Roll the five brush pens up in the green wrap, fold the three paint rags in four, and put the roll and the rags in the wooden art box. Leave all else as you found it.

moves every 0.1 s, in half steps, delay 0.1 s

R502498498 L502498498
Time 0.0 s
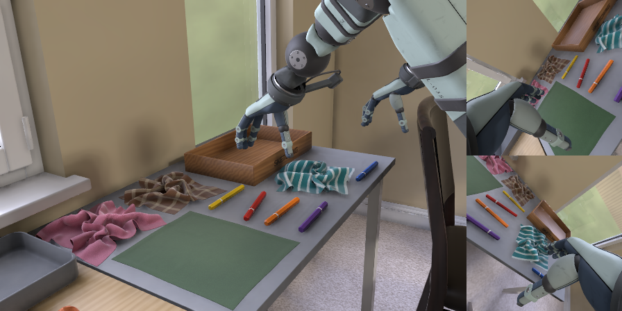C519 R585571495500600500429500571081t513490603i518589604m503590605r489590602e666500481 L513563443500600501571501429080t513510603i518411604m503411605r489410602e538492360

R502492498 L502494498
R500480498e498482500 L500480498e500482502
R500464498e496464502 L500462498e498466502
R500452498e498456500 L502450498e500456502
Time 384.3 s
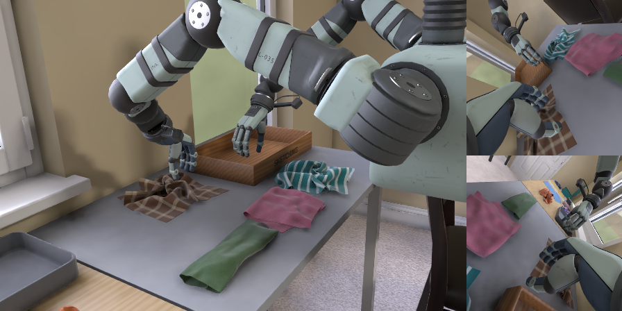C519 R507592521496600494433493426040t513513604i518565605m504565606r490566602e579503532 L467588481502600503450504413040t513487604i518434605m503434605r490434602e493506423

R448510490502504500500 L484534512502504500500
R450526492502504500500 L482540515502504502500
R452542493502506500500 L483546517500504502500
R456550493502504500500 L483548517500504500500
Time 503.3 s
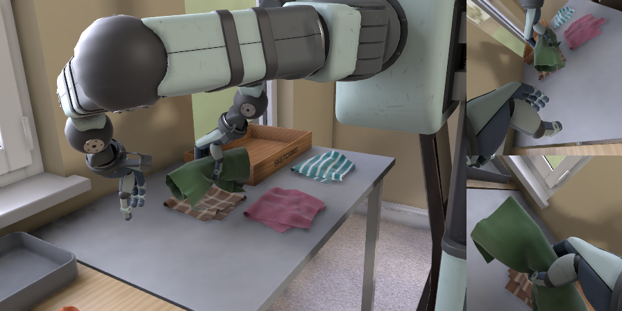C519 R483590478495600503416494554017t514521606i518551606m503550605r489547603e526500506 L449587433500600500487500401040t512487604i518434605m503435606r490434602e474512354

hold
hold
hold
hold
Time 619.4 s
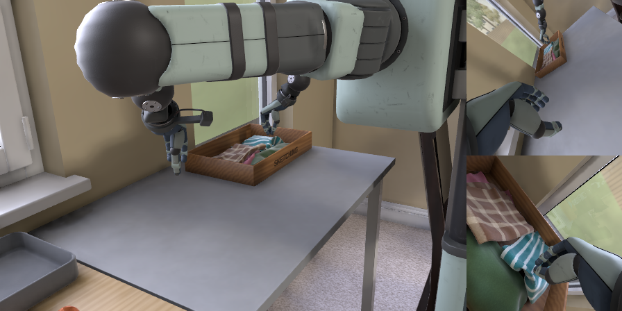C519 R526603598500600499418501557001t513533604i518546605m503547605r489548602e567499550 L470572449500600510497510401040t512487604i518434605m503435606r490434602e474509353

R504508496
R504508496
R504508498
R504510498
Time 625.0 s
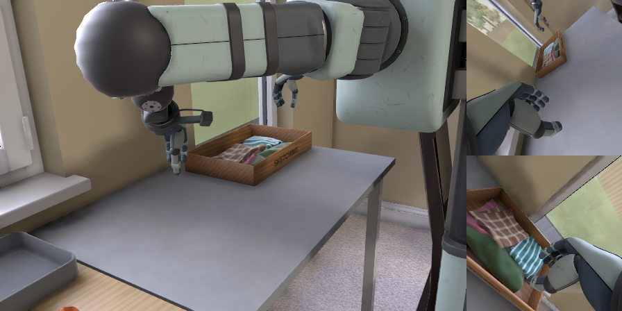C519 R538575582502600499421503561037t512515604i518564605m503564605r489564602e574468539 L470572449500600510497510401040t512487604i518434605m503435606r490434602e474509353

R525478467t501499500i500501500m500501500r500502500
R525480467498502498500t500495500i500505500m500504500r500505500
R523480469498504498500t500499500i500501500m500501500r500501500
R521482469t500496500i500504500m500504500r500504500
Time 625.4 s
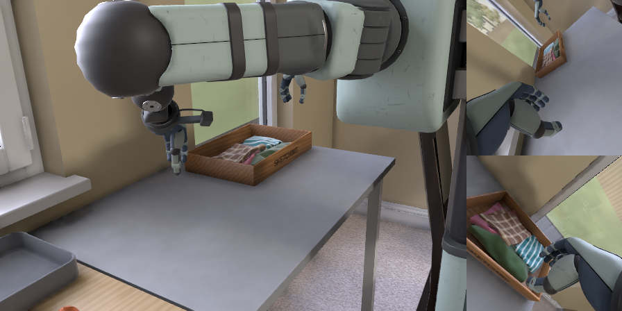C519 R543571575503600498422504562043t513512604i518567605m503567605r489568602e577461534 L470572449500600510497510401040t512487604i518434605m503435606r490434602e474509353

R521486471t500499500i500501500m500501500r500501500
R519488475500502500500t500495500i500504500m500504500r500504500
R515488480t500499500i500501500m500501500r500501500
R512490484t500496500i500504500m500504500r500504500
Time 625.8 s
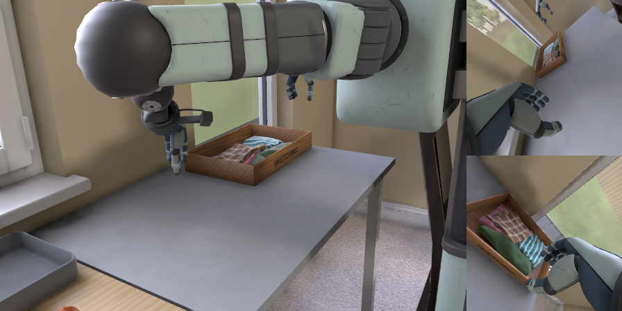C519 R547568570503600498423504564049t512509604i518570605m503570605r489571602e580457530 L470572449500600510497510401040t512487604i518434605m503435606r490434602e474509353

R510494490t500494500i500506500m500506500r500506500
R506498496498502500500t500490500i500509500m500510500r500509500
Rt500489500i500511500m500511500r500511500
Rt500488499m500511500r500509500
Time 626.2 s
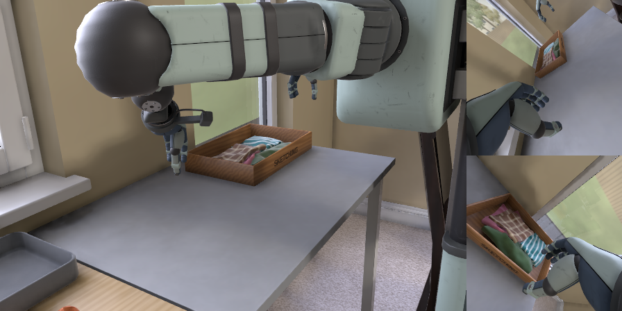C519 R548567568503600497424504565064t512501605i518578605m503578605r489578603e581455529 L470572449500600510497510401040t512487604i518434605m503435606r490434602e474509353

R502498498t500490499i500509499m500510500r500510500
hold
hold
hold
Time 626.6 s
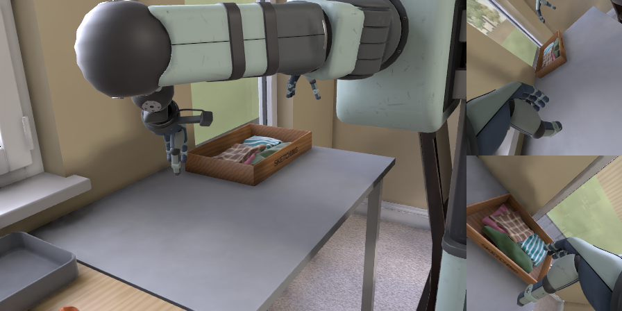C519 R548567568503600497424505565081t512490603i518589604m503590605r489590603e581455528 L470572449500600510497510401040t512487604i518434605m503435606r490434602e474509353

Lt500502500i500498500m500497500r500498500
Lt500506500i500494500m500494500r500494500
Lt500509500i500491500m500491500r500491500
Lt501511500i500489500m500489500r500489500
Lt501512500i500489500m500489500r500489500
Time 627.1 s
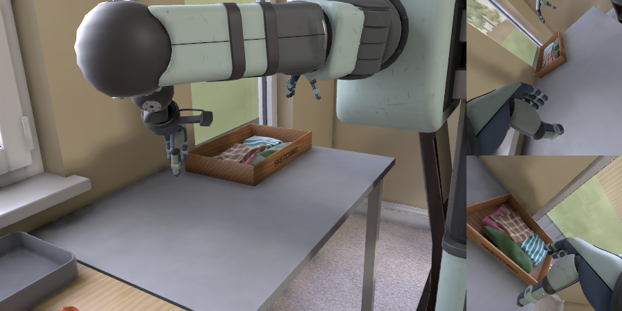C519 R548567568503600497424505565081t512489603i518589604m503590605r489590603e581455528 L470572449500600510497510401053t512493605i518427605m503428606r490427602e474509353

Lt500512500i500491501m500489500r500490500
Lt500511499i500493500m500489500r500489500
Lt500508499i500494499m500492500r500492500
Li500495499
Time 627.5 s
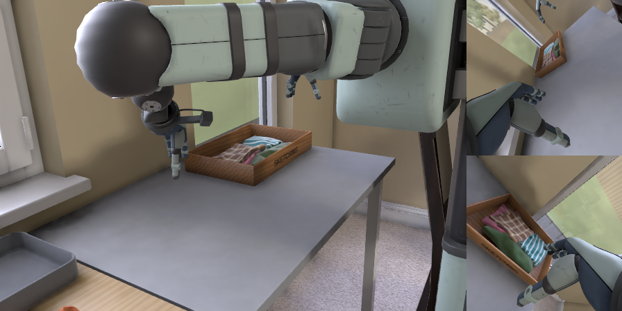C519 R548567568503600497424505565081t512489603i518589604m503590605r489590603e581455528 L470572449500600510497510401080t512508604i518415606m503414606r489413603e474509353

hold
hold
hold
hold
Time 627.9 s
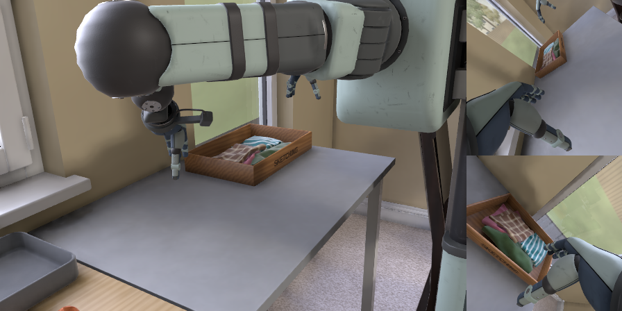C519 R548567568503600497424505565081t512489603i518589604m503590605r489590603e581455528 L470572449500600510497510401080t513511603i518411604m503411606r489410602e474509353

hold
hold
hold
hold
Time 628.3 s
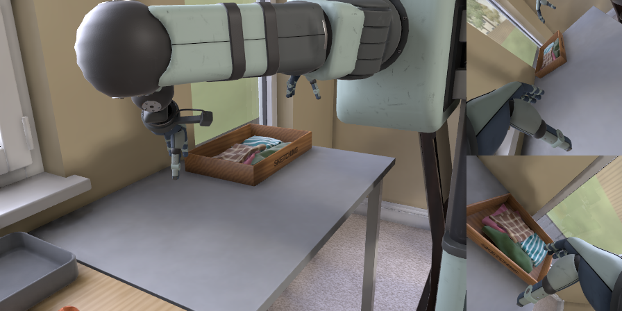C519 R548567568503600497424505565081t512489603i518589604m503590605r489590603e581455528 L470572449500600510497510401080t513511603i518411604m503411606r489410602e474509353

hold
hold
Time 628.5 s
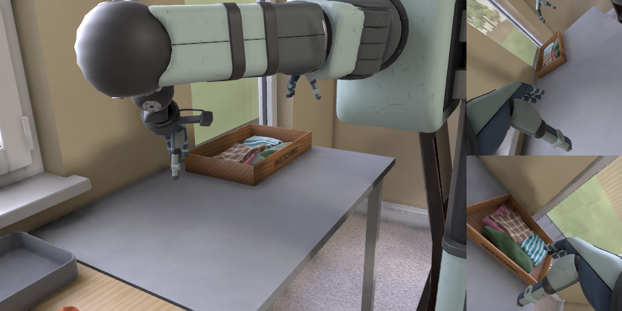C519 R548567568503600497424505565081t512489603i518589604m503590605r489590603e581455528 L470572449500600510497510401080t513511603i518411604m503411606r489410602e474509353

hold
hold
hold
hold
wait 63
done
